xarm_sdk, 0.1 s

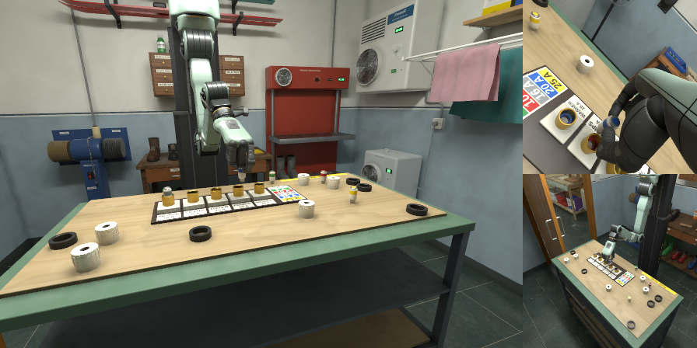R 548 48 106, 0 -1 -100, 98 21 0, 8, tips 22 37 128, 24 73 131, 8 54 76, -14 51 68. Base. Camera 1236 -121 300, -91 31 -27, 32 95 -2
arm.set_servo_cartesian([548.1, 48.2, 106.4, -179.9, 0.4, 102.0])
arm.set_gripper_position(57)
arm.move_thumb(22.4, 36.7, 128.5)
arm.move_index(23.9, 72.6, 130.7)
arm.move_middle(7.9, 54.5, 75.7)
arm.move_ring(-13.5, 51.4, 67.6)
base.move(0.0, 0.0, 0.0)

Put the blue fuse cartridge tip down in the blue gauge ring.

arm.set_servo_cartesian([540.0, 90.6, 102.4, -180.0, 0.0, 103.2])
arm.set_gripper_position(0)
arm.move_thumb(23.4, 40.7, 126.1)
arm.move_index(24.9, 67.0, 128.3)
arm.move_middle(8.0, 53.7, 76.3)
arm.move_ring(-13.5, 50.6, 68.1)
base.move(-0.1, 0.0, 0.0)
